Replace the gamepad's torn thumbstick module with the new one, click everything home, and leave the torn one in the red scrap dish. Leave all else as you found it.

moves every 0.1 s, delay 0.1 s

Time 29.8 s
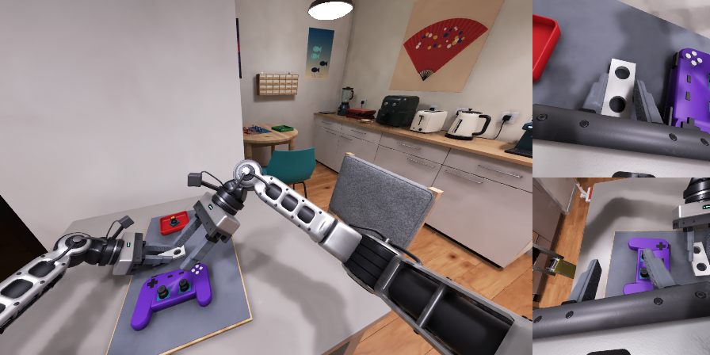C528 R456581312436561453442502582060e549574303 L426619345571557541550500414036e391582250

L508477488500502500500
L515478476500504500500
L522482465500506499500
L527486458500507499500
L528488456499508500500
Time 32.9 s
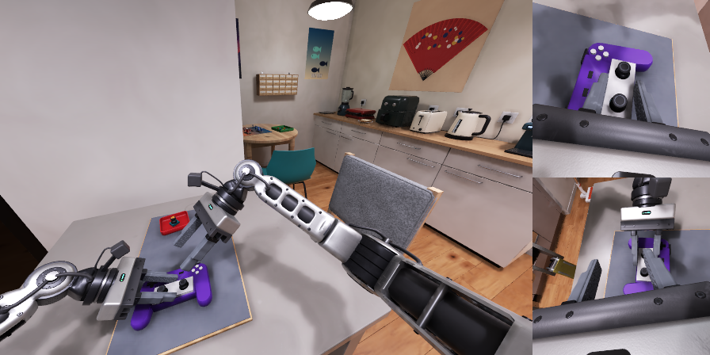C528 R456581312436562453442502582060e549574303 L444614316577557529535501406041e382577231

hold
hold
L501499500
L500495500
L499489500
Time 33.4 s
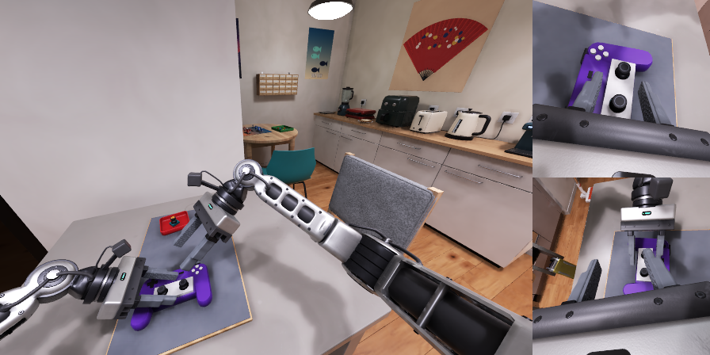C528 R456581312436562453442502582060e549574303 L444613315577557528534500406051e382577231

L496480499
L492471497
L483464494
L476461492500500500528
L472461490
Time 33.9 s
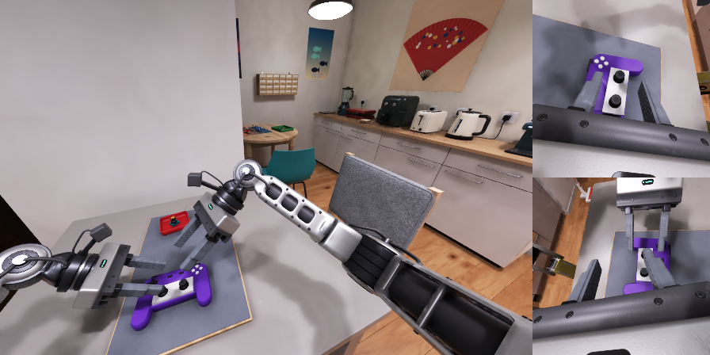C528 R456581312436561453442502582060e549574303 L437597313577558528535500406072e377567228

L473463490
L480472492
L487482495500500499500
L493492498
hold
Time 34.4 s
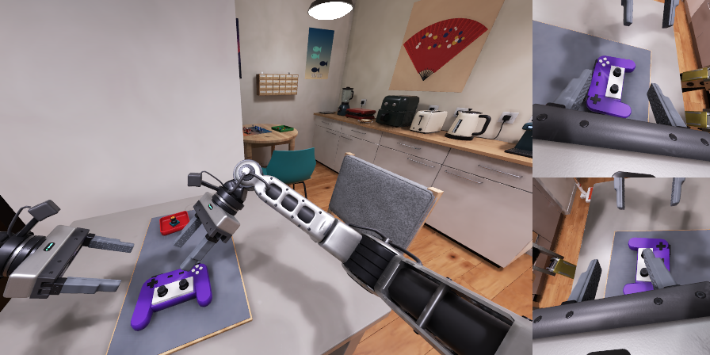C528 R456581312436561453442502582060e549574303 L428584309577557528535500406079e373557223

hold
hold
L500500500
hold
hold
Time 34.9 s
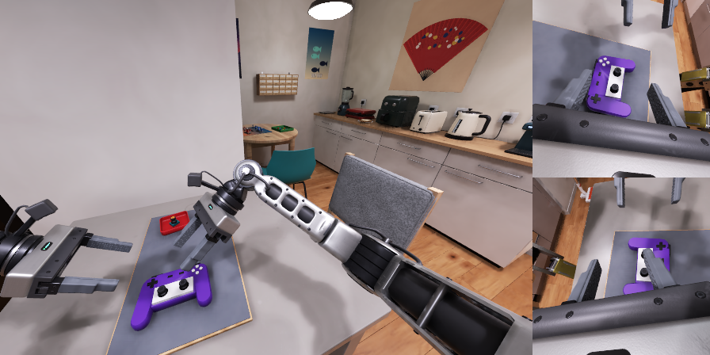C528 R456581312436562453442502582060e549574303 L428584309577557528535500406079e373557223

hold
hold
hold
hold
hold
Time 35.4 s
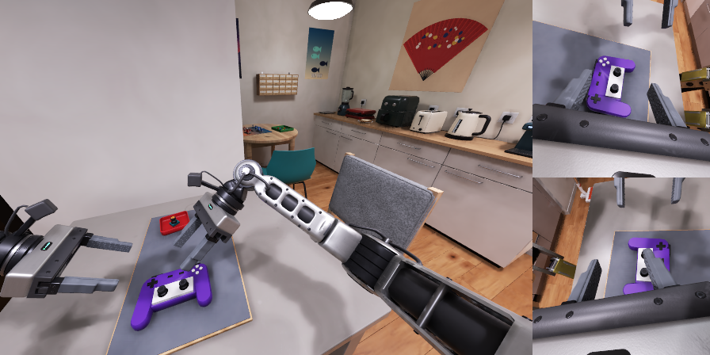C528 R456581312436562453442502582060e549574303 L428584309577557528535500406079e373557223

done
